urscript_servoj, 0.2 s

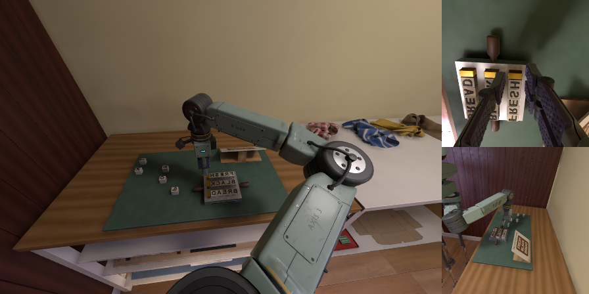R joints 59 102 -74 115 -72 99 -33, 644 8 97, 0 0 -100, 100 5 0, 28. Torso joints 593. Base. Camera 242 -10 515, 78 -9 -62, -11 -99 0
servoj([1.0262, 1.7886, -1.2931, 2.0133, -1.2512, 1.7204, -0.5780])
rq_move(196)
set_torso([0.593])
set_base([0.000, 0.000, 0.0000])

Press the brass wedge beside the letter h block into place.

servoj([1.0509, 1.7996, -1.2636, 2.0161, -1.2274, 1.7387, -0.5898])
rq_move(111)
set_base([0.000, 0.000, -0.0001])
